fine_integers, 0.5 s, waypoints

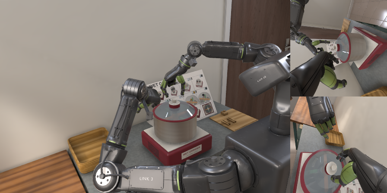R 534 -5 310, -1 -6 -100, 58 82 -6, 55, tips 15 12 125, 24 82 125, 6 82 125, -10 43 59, -22 40 54. L 505 167 300, 68 1 -74, -1 100 0, 41, tips 15 -9 124, 15 -85 125, 6 -43 74, -10 -41 66, -21 -39 60. Base. Camera -290 590 748, 81 -43 -40, -50 -86 -8
53449,-519,31025,9444,29821,-970,5544,1514,1160,12457,2443,8202,12516,577,8207,12529,-1001,4262,5946,-2206,4048,5420,50451,16694,30039,-80,23992,71,4061,1538,-857,12440,1484,-8493,12545,609,-4343,7384,-968,-4060,6562,-2139,-3885,5962,0,0,0

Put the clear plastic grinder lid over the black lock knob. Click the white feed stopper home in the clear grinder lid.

51762,-6771,35917,7919,27154,-1721,7053,1513,424,12400,2424,8941,12528,574,8969,12551,-995,4046,6553,-2088,3909,5914,50369,16682,30091,-80,23987,62,4034,1534,-844,12441,1480,-8488,12547,610,-4326,7380,-971,-4064,6550,-2117,-3904,5876,-1,4,0
